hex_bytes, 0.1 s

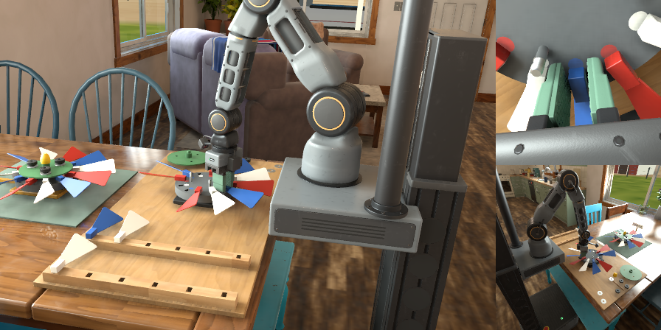R -47 520 1230, -1 100 0, 65 0 76, 20. Base. Camera 1353, 1 35 94, 100 -4 0

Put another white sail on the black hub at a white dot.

7FF8007E1800800800B48800800800
